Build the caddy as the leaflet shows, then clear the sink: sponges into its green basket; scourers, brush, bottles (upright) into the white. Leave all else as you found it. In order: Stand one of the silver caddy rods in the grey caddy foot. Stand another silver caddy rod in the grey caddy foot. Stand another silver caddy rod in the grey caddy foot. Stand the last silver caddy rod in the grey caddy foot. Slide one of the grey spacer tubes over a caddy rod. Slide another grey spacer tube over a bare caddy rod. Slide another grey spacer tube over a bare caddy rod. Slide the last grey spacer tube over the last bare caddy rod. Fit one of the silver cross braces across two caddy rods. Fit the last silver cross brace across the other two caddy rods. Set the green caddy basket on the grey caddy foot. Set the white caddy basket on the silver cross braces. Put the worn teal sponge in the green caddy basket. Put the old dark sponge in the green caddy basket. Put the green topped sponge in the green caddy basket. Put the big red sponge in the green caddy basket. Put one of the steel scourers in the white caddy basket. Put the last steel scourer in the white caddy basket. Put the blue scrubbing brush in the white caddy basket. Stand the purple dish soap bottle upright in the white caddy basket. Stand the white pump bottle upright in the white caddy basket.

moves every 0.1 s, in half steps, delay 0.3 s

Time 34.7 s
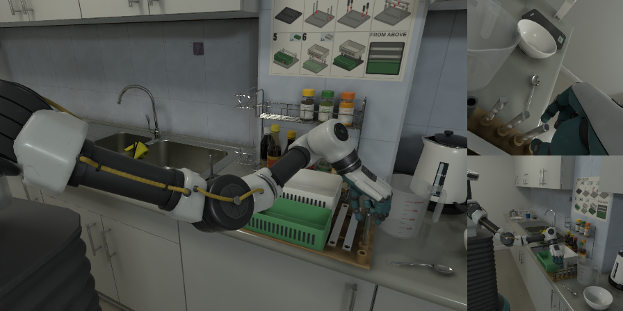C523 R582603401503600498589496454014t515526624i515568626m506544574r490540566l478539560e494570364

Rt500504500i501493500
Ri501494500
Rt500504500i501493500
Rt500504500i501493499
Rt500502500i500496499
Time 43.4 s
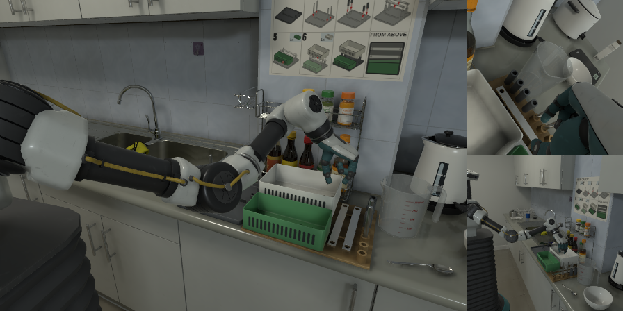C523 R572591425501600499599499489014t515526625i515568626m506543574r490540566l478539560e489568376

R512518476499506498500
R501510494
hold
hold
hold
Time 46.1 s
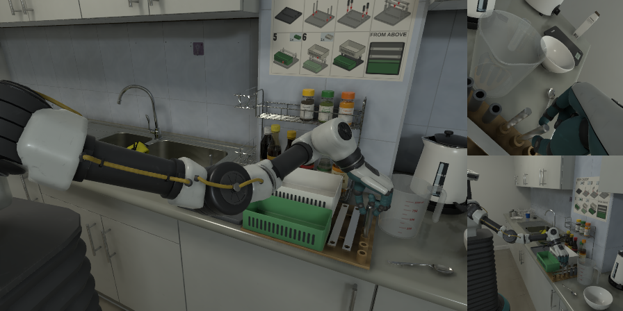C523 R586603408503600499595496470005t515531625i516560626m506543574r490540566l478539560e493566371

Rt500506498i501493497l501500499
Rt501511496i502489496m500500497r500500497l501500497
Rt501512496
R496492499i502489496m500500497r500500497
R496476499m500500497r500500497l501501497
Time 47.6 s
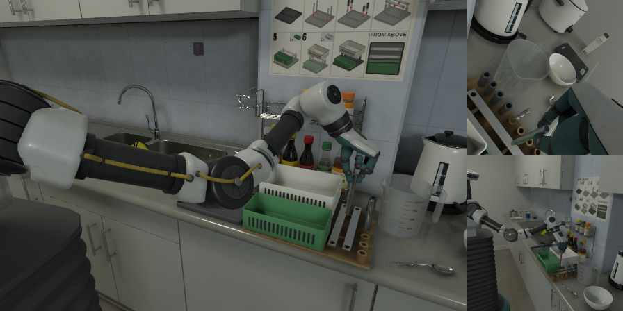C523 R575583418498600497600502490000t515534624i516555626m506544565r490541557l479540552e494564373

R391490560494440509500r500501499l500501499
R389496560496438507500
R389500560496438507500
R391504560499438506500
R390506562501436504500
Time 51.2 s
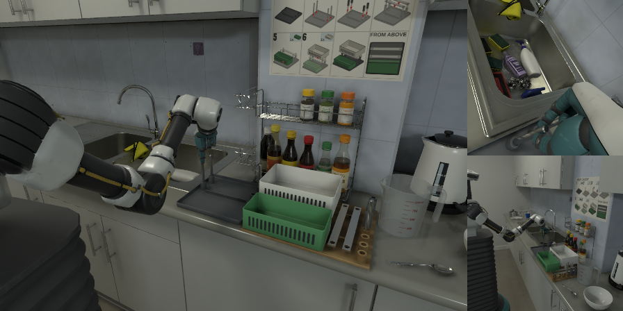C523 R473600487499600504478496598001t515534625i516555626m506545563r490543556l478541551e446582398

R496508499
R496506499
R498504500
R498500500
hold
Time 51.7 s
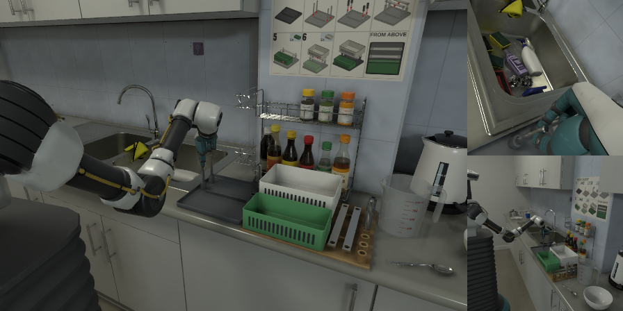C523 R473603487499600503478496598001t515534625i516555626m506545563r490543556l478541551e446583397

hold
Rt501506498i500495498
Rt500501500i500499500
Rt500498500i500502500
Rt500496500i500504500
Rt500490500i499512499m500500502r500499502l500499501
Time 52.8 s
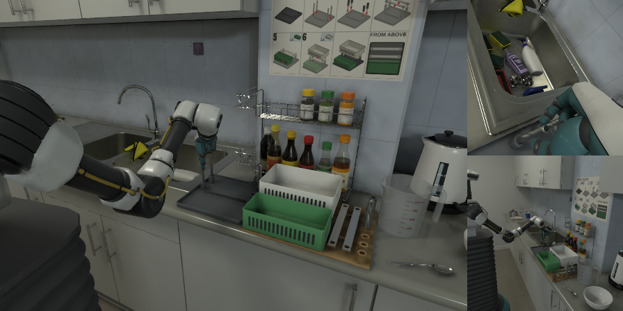C523 R473604487499600504478496598015t515525625i515565625m506544565r490541557l478540552e446584397

R522448487500504500500m500500502r500500502l501500504
R564468466498512500500m500500502r500500502
R597486447496520499500m500500502r500500502
R606492437496526499500r500500502
R604490435494530501500r500500502
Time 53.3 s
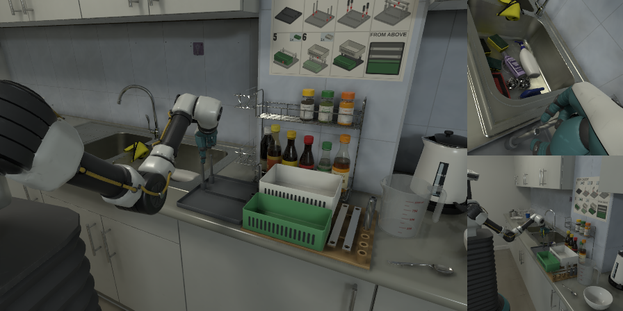C523 R474598486499600504479496598015t515526625i515568626m506544572r490540563l479539559e448582398

R603488432491536502500
R603486430491542502500
R603484430491546502500
R605484433491550502500
R608484435491554502500
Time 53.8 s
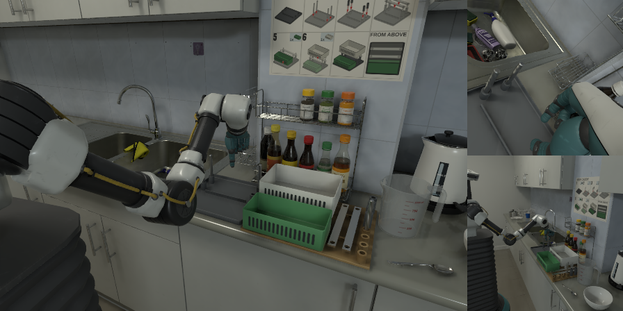C523 R502596470499600499505501600015t515526625i515568626m507544574r490540566l479539560e466583386

R610486438494554501500
R611486440496552499500
R611486442499550498500
R610486444501546494500
R611488440504542493500
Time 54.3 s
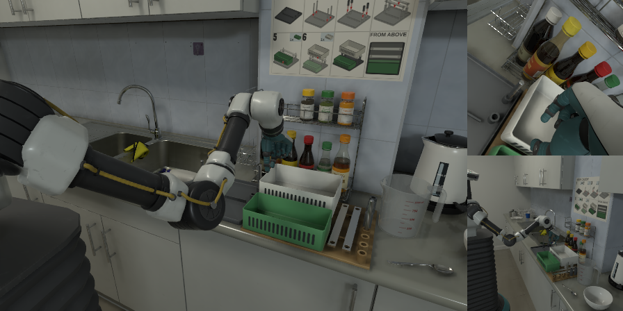C523 R531592452494600493549509587015t515526625i515568626m507544574r490540566l479539560e482578376

R608490437504538493500
R604490435504534493500
R603492430504530491500
R598494425504526491500
R592494423504522491500
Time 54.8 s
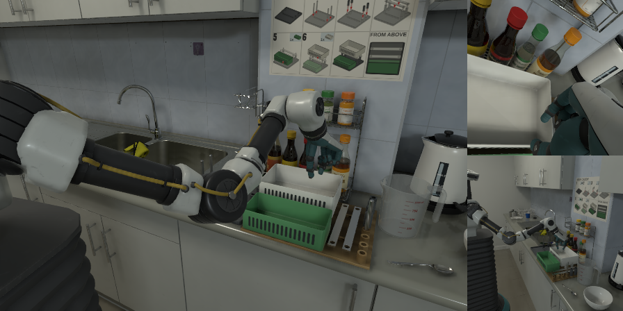C523 R562590437495600497580506559015t515526625i515568626m507544574r490540566l479539560e492569370

R573504435502516490500
R543516459502508492500
R515518481
R501508494
hold
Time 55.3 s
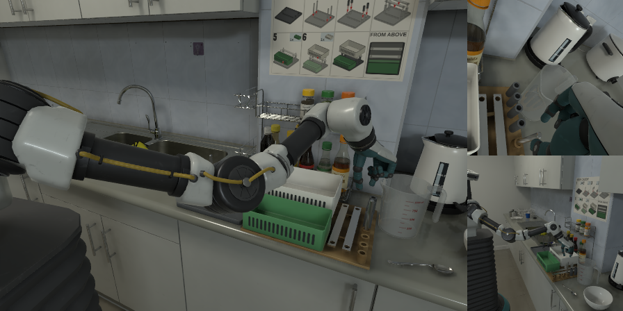C523 R588590418501600501592498540015t515526625i515568626m507544574r490540566l479539560e499561365

hold
hold
R494512499
R494526499500502500500
R494532499
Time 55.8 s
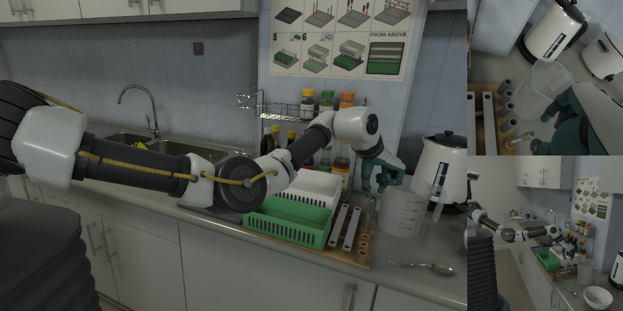C523 R591593416503600501592497539015t515526625i515568626m507544574r490540566l479539560e499561364

R496528499
R494524499
R495520497
R497510497
hold
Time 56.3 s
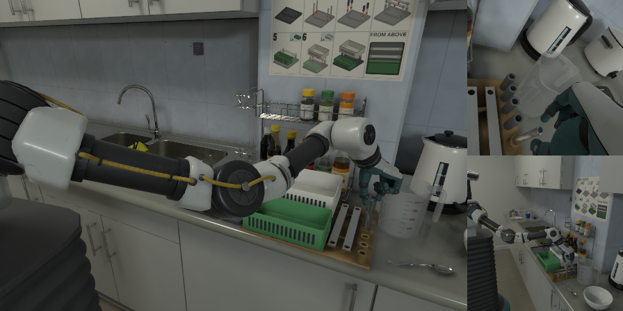C523 R590600416503600501592497538015t515526625i515568626m507544574r490540566l479539560e498563364

hold
hold
Rt500506500i500493500
hold
Rt500506500i501493500
Rt500505500i501493500
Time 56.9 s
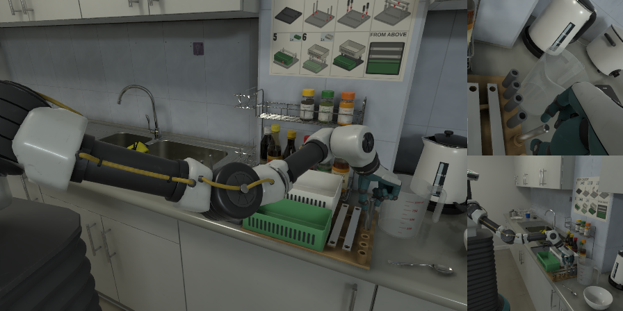C523 R590603416503600501592497538015t515526625i515568626m507544574r490540566l479539560e497564364

Rt500505500i501493500
Rt500505500i501493500
Rt500502499i501496499
Rt500506498i501492497m500499499r500500499l500500499
Rt501511496i502488495m500500497r500500497l500500497
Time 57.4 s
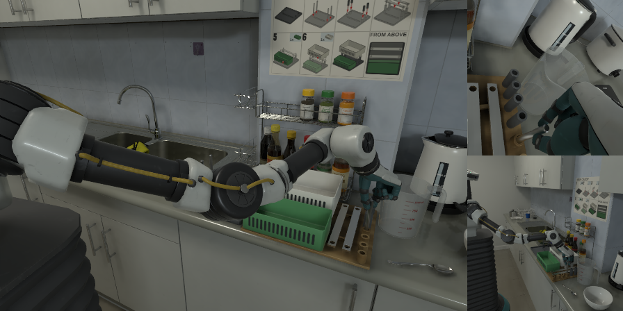C523 R590603416503600501592497538002t515534625i516557627m507544574r490540566l479539560e497564364

Rt501514495i501492496l501500497
R495486497t501513496i501494497m500500497r500500497
R495466497m500500497r500500497l501501498
R496448499t502511497i502490496m500500497l500500498
R494440501m500500497r500500497l500500498
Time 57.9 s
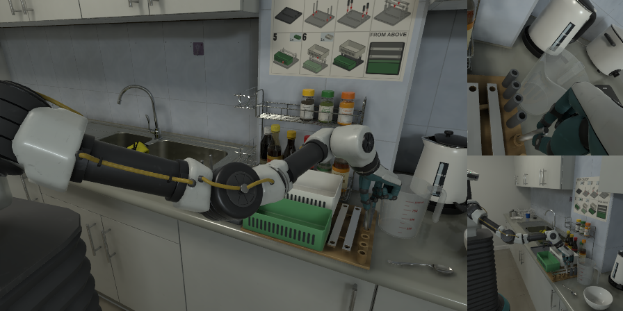C523 R590603416503600501592497538001t515534625i516555626m507544571r490540563l479539557e497564364

R480436507497492503500m500500497r500500497l500500498
R457430518491478510500
R432424533488464516500t501510497m500500497r500501498l500501498
R413428545490454516500
R401438554492448515500
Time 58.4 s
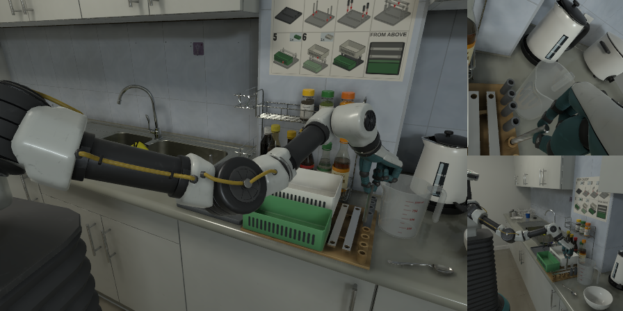C523 R588590417501600500591499542000t516535624i517556626m507544566r490540559l479540554e499561364

R394448557495442511500m500501498r499501498l500501498
R389458560498440508500
R387470559499438506500
R387480561501438502500r500502499
R384488563506438501500
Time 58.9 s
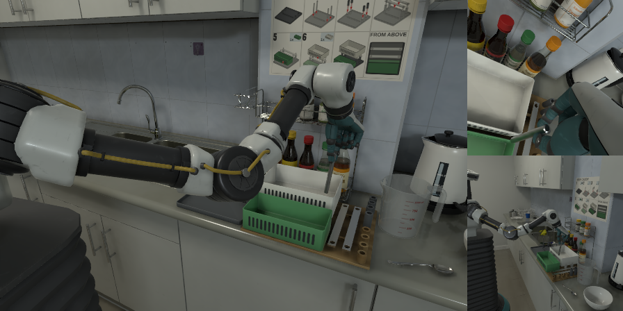C523 R564574430493599490562512577000t516535624i517556626m507545563r490541557l478541552e498558369

R387498561508442502500
R388506562512444501500
R391520566515446499500
R405534572516452500500
R427558565516464500500
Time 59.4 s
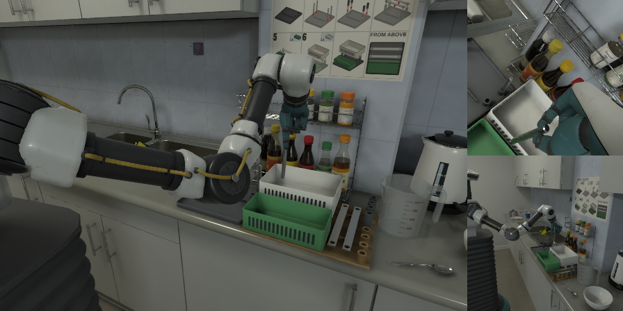C523 R535571447498600491513510599001t516535624i517556626m507545563r490543556l478541551e492563376

R456582547512476501500
R482584524506488499500
R494568509
R496542501502500500500
hold
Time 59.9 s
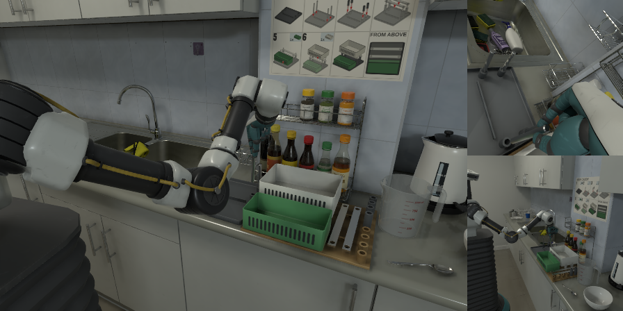C523 R516587463500600502478498598001t516535624i517556626m507545563r490543556l478541551e483572381

hold
R499494498
R499496498
hold
hold
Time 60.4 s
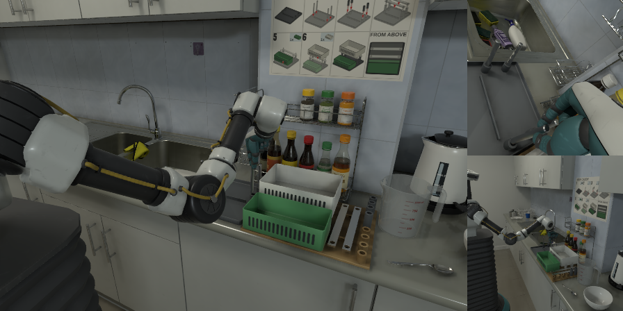C523 R516595464500600503478497597001t516535624i517556626m507545563r490543556l478541551e480576379

R500500500
R502502500
R502504500
R500506500
R498508500t502510497
R496508499
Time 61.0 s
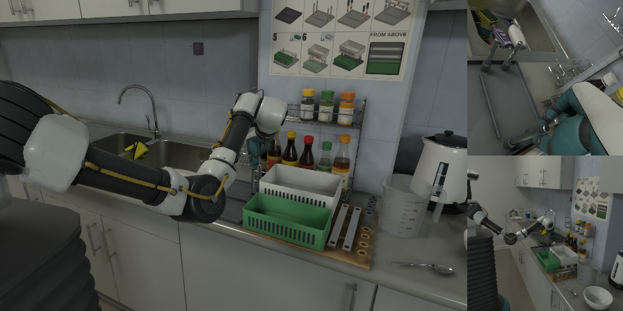C523 R516596464500600503478497597001t516535624i517556626m507545563r490543556l478541551e481576379

R496508499499500498500
R494508499499500496500
R494506499
R494506499
R496508499
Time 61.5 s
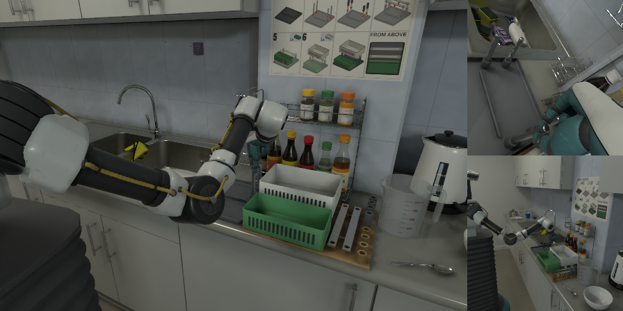C523 R517599464500600503478497597001t516535624i517556626m507545563r490543556l478541551e480577379

R496508499
R498508500
R498508500
R497506497
R497506497
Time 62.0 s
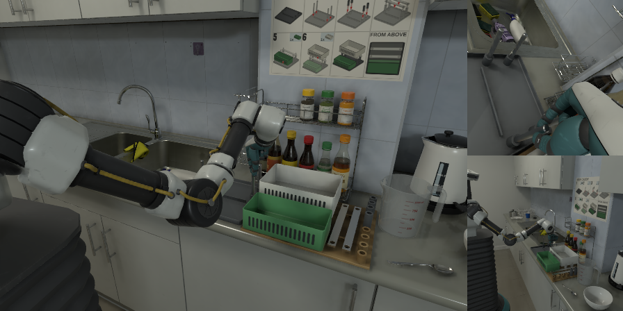C523 R516602464501600503478498597001t516535624i517556626m507545563r490543556l478541551e479578379

R498504500
hold
hold
hold
Rt501505499i500495498
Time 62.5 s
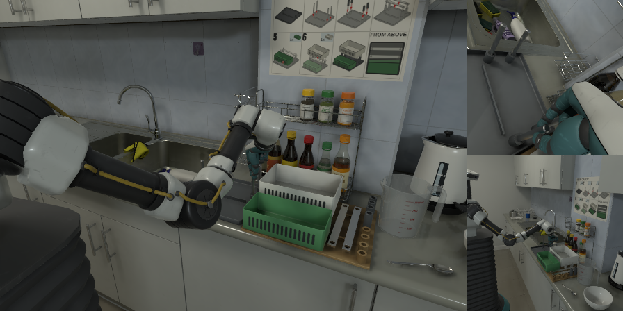C523 R516605464501600503478498597001t516535624i517556626m507545563r490543556l478541551e478579379

Rt500499500i500499500
Rt500498500i500502500
Rt500496500i500504500
Rt500491500i499512499m500500502r500499502l500499501
Rt500491500m500497504r500497503l501498505
R497496497t499496500i499507500m500500505r500498506l500499504
Rm500500506r500499504l500499503
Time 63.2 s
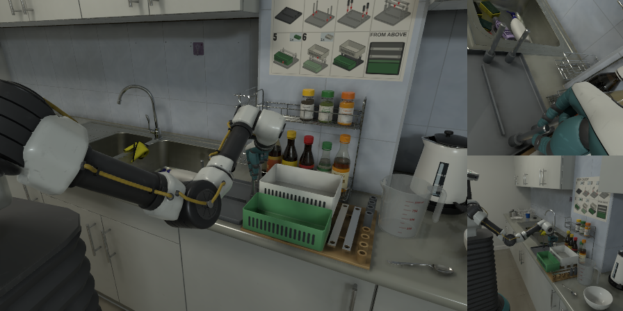C523 R516605464501600503478498597004t516532624i517558626m507545563r490543556l478541551e478579379

R499482498m500500506l500499504
R498458500m500499506r500500502l501499504
R516444492503490495500r500500502l501500504
R550450473510474486500r500500502
R575474461516464477500r500500502
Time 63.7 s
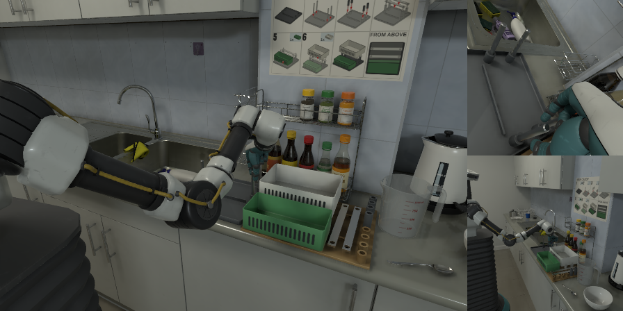C523 R516604464501600503478498597015t515526625i515568626m507544570r490540561l478539556e479579379

R584500458524464469500r500500502
R570518465524470469500r500500502
R552522471518478476500
R529514482510488486500
R510504492503496495500
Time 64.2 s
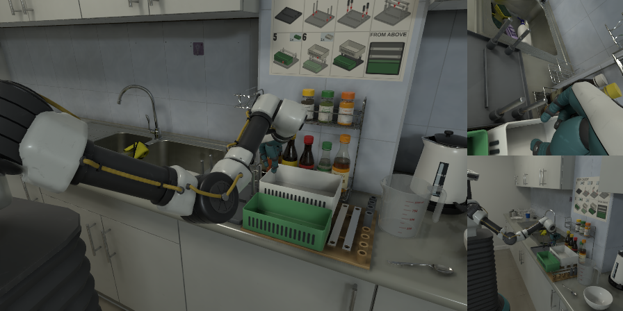C523 R531596458515598516456493589015t515526625i515568626m507543574r490540564l479539560e488573372

hold
hold
R497496497
B499497501
B498490506
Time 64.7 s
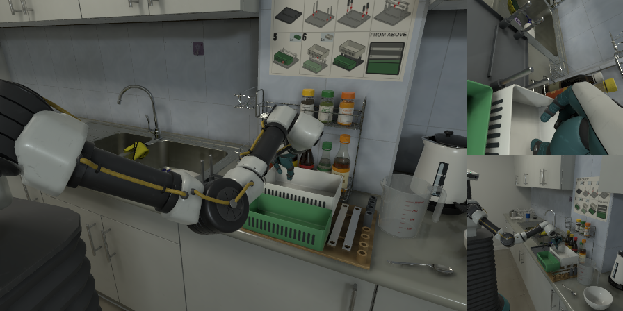C523 R540600455524593526446491583015t515526625i515568626m507543574r490540566l479539560e491572366

B497479512
B497470516
B496464519
B496464519
B496467518
